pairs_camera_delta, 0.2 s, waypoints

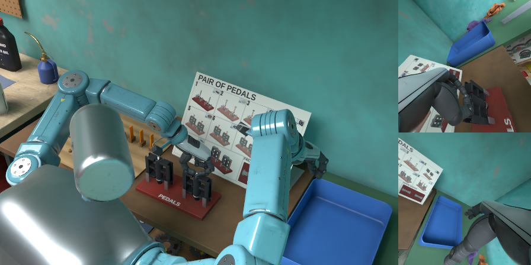R 212 107 1031, -1 80 61, 83 -33 45, 96, tips 15 -12 123, 21 106 124, 4 106 125. L -4 127 1407, -1 79 61, -100 -5 5, 2, tips 18 -34 106, 19 -57 109, 6 -44 64. Base. Camera 1067, 1 -80 -60

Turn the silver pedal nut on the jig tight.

R: position x=+0 y=+0 z=+0 rotation rx=-0.1 ry=+0.0 rz=+0.0 thumb thumb_x=+0 thumb_y=+0 thumb_z=+0 | L: position x=+2 y=+0 z=+1 rotation rx=-0.8 ry=+18.5 rz=+14.0 grip=-2 thumb thumb_x=+2 thumb_y=-19 thumb_z=-13 index index_x=+4 index_y=+19 index_z=-14 middle middle_x=+0 middle_y=-1 middle_z=+0
